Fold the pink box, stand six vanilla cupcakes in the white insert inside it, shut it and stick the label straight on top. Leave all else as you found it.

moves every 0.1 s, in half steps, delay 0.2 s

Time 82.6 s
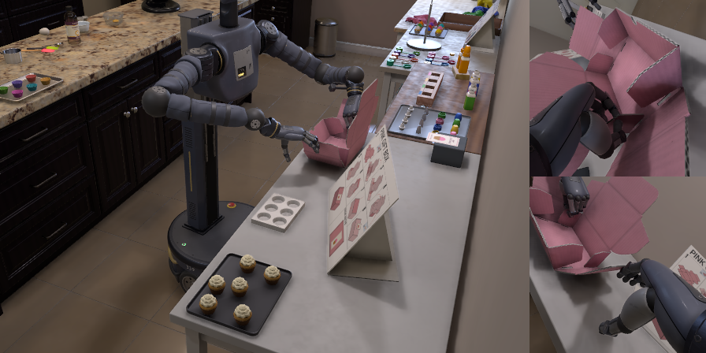C531 R537717653538593504591462517084t515498624i521597625m504596625r487597622l472597606e420665634 L594728719535592481548501588000t518463606i519449608m506455563r489457556l478458550e571707819

R521480550485518497500 Lt502486493i504517485
R517482552485520497500i501499500
R517488558485520497500
R514496565485518497500i501500501
R512502569485518497500
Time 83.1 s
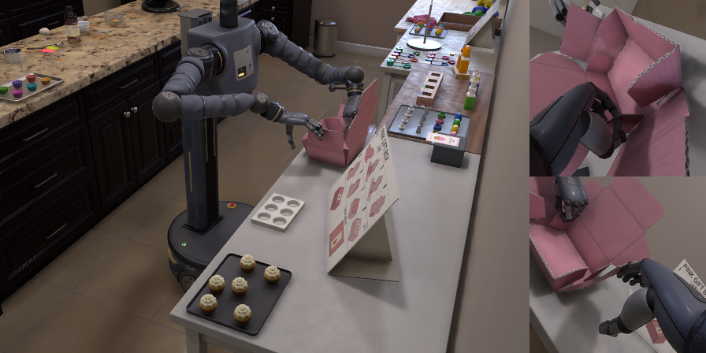C531 R542712666539591487592461507083t515498624i521596625m504596625r487597622l472597606e429669632 L594728719535592481548500588000t518463606i519449608m506455563r489457556l478458550e571707819

R511504567485518497500
R516514563486520498500e617540514
R521526560489524499500t500501500i500498500m500498500r500498500e628546528
R520534553488526497500t500505501i500499500l500499501e622554540
R520536545488526497500t500514501i500495501m500496500e607556547
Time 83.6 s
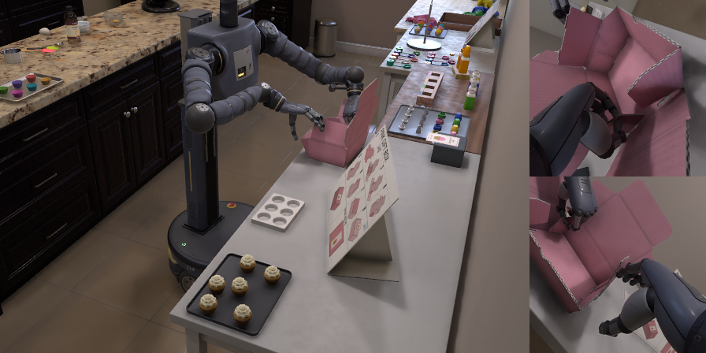C531 R545713683538587469591458496083t515498624i521596626m504596625r487597622l472597606e453678632 L594728719535592481548500588000t518463606i519450608m506455563r489457556l478458550e571707819

R529526521489516499500t501522500i501490501m500494500e571532536
R542516495490506500500t502524499i501488501m500494500r500497500l500498501e535506516
R544516481492498503500t507533495i501481500m500490500
R538516484496494508500t507523496i501487499r500493500l500495502
R527516489499494518500t507512498i501493499m500497499r500495500l500496501
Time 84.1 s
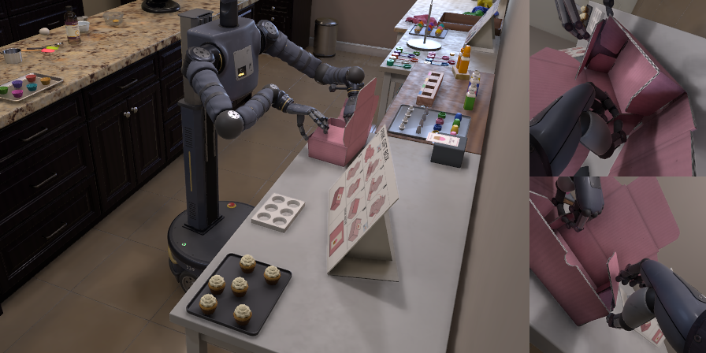C531 R552717689536582455588454486056t509517624i520587627m504589625r488594622l472594607e476687641 L595728719535592481548500588000t518464606i519450608m506455563r489457556l478458550e571707819

R521518494500496530500t507495501i501503499m500504500r500498500l500499500
R514522499499496538500t507483501i501508499m500507500r500502500l500502499
R512524499499496538500t508482501i501510500
R505518496499496526500t506485500i501507500m500503500
R501510494501498512500t502493500i501504500
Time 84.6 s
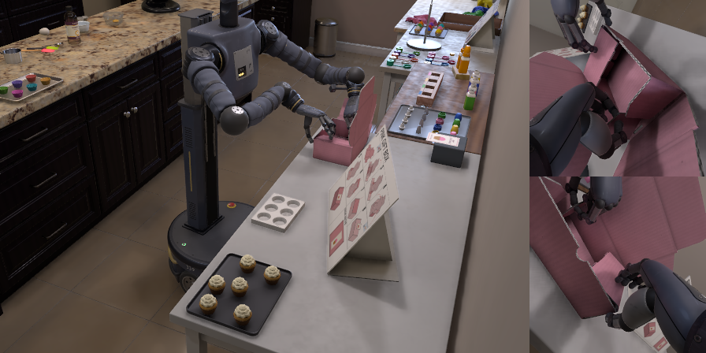C531 R557721688519587455596474491062t513511625i520588625m504588625r488590622l473588609e480684642 L595729719535592481547500588000t518465607i519450608m506455563r489457556l478458550e571707819

Rt500499500i500501500
Rt499502500i500499500m500500501
hold
hold
R498506491502492506500i500499500e489484489
